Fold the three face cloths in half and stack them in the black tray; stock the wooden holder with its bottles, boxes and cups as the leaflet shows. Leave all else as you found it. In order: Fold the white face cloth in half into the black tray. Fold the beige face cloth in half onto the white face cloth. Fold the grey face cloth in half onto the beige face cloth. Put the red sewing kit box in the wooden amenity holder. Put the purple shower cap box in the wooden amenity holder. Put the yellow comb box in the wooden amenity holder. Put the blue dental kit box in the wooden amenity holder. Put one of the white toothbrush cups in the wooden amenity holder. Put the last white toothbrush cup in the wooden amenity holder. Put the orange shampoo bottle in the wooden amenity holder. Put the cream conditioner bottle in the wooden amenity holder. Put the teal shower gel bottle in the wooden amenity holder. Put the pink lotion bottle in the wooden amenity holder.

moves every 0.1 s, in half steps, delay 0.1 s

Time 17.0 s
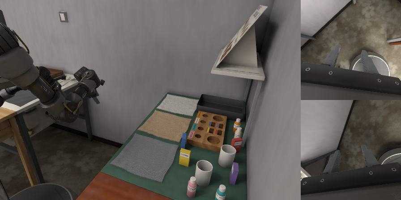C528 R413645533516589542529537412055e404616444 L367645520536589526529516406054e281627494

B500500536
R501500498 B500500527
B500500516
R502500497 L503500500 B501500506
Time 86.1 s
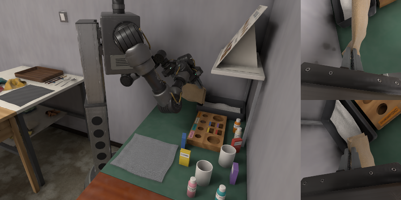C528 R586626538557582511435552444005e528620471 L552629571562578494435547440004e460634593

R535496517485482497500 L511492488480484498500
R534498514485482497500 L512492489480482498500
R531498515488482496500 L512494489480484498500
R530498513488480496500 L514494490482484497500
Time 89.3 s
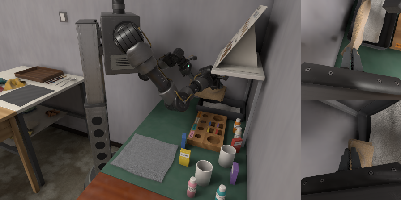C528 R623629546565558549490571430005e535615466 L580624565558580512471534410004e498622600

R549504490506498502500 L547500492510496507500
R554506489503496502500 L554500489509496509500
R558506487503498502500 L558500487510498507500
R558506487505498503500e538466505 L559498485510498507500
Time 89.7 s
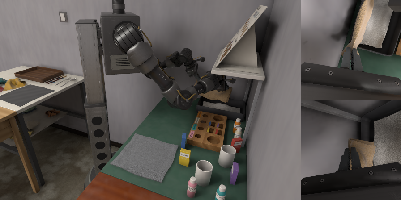C528 R632630545563557552490573432005e541610467 L590625563553583518472537412004e509615596

R555506487506498502500e539462503 L558500487510498507500
R555506487504498501500e537462506 L555498487510496507500
R549506490503496502500 L547498489510496507500
R540506492505496503500 L540500492510498507500
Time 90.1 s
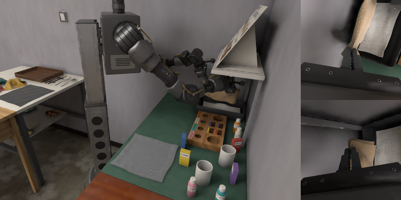C528 R644632542562556555490575435005e549603469 L602625561549584525472542414004e519606591

R531506495505498503500 L532500493509498509500
R518508498 L520502497509496509500
R509506501496502502500 L507514497505498511500
R502510501488504504500 L499530502501498513500
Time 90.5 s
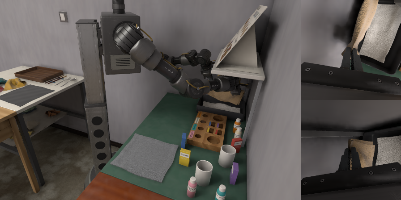C528 R650634541559557557489576436005e552598471 L607626560542585531471545416004e524600587

R498512503483506503500 L493550503500498514500
R496510502482506502500 L493558503501498513500
R497506500 L494542501500500507500
L497516500
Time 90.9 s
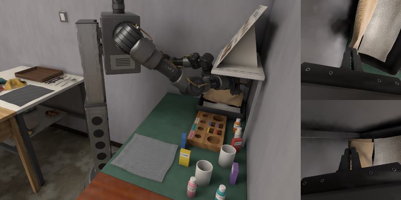C528 R649636542560563549485569429005e553597473 L606635560534589532468543415004e524601584

L497502500499500502500
L499498502
hold
hold
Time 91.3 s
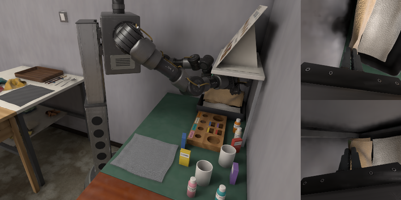C528 R649636542560563548485569429005e553597473 L606636560533589531468541415004e524601584

hold
hold
hold
hold
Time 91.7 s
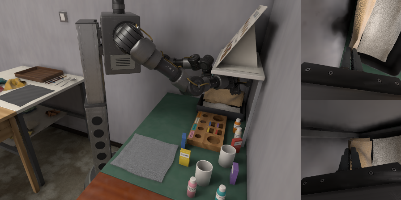C528 R649636542560563549485569429005e553597473 L606636560533589531468542415004e524601584

hold
R500504500494502501500 L500504500501502498500
R502510501489504502500 L500510500500502497500
R500512503486504502500 L500514500
R499512502486504502500 L499514502500500497500
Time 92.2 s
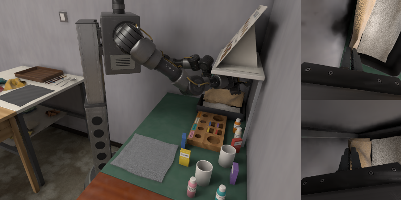C528 R649638542560567543483564425005e553596475 L606638560534589530467542415004e523602585

R498512499486504502500 L500512500499500494500
R501512496486504502500 L498512499498502496500
R499512494486504502500 L498512496496502499500
R497512493485504504500 L497512493494502501500
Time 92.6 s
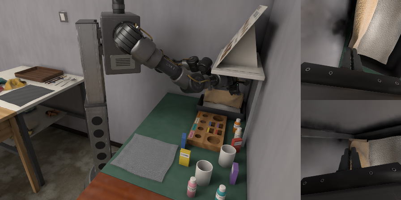C528 R649640541560571536480557420005e554594478 L606640560536588529468541415004e522603586

R494512491484504506500 L495512489493500503500
R493510485485504507500 L493510485495500504500
R491512481485504507500 L491510481495502504500
R492512480484504506500 L491512479493502503500
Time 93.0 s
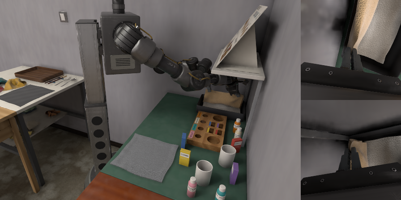C528 R648642539558577527476548416005e555593479 L605642558535590525467537413004e521604584

R492512480484504506500 L491514479493500503500
R491512481485504507500 L492514480493500503500
R489514480488504506500 L492514480493502503500
R489516480491504506500 L491514479493502503500
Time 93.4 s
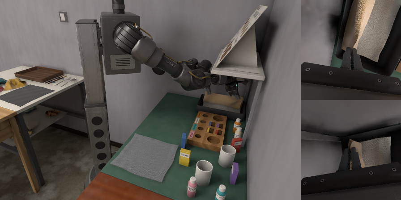C528 R646645535555582516471537412005e555592480 L603646553533592520466532412004e519605581

R491518479491502506500 L491514479493502503500
R491518479493502507500 L489516478493500503500
R490518476493502507500 L489518478493500500500
R490520476493502507500 L489520478493502500500
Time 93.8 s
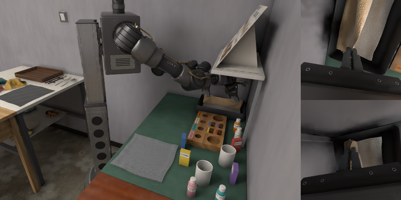C528 R645649531552585511468531410005e555592479 L601649549532593517465528411004e517607579

R489520478493502507500 L491520479494502501500
R491520479493502507500 L491520479493502503500
R492520480497500508500 L491520479493500503500
R491520481501498508500 L491522481493500503500
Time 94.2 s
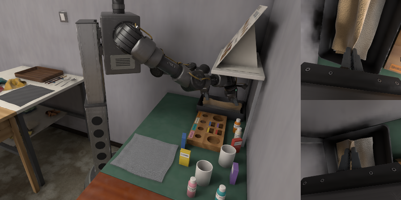C528 R643653526548588506466525409005e555593478 L600653545531594512464524410004e516608577

R491524481503498510500 L493522483
R493524483503498510500 L491524481494502501500
R494522484504500508500 L491524481494502501500
R493522485503500510500 L491522484493502503500
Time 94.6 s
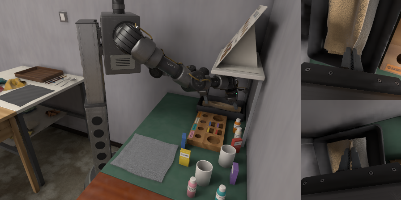C528 R641658522542590509466525409005e555593477 L598658541531595509463520409004e514609575

R491520484500500507500 L493520485
R493516485497500505500 L493518485
R493516485493500503500 L495516487497500500500
R496512488494502501500 L494512488
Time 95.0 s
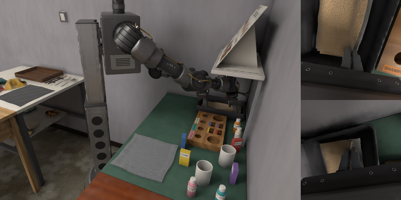C528 R640662519538592508465522409005e555593477 L596662537530595506462518409004e514610574

R497508493 L497508493
R498504496497500500500 L498502496499500502500
hold
hold
